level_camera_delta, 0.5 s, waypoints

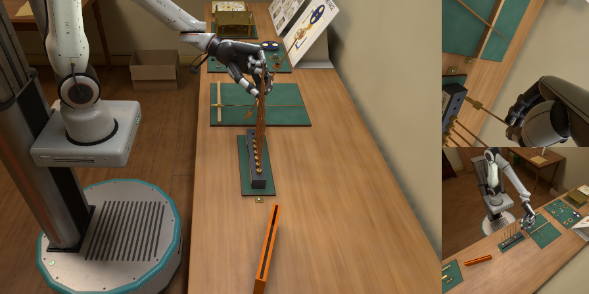R 127 558 872, 39 29 -87, 87 19 46, 0, tips 21 56 176, 34 76 178, 9 77 177, -14 60 79, -31 60 72. Base. Camera 743, 1 67 74, 100 -1 0

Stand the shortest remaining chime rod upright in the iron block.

R491511463477521473500t501514496i499493498m499495498r500500500l501500500 B500500500
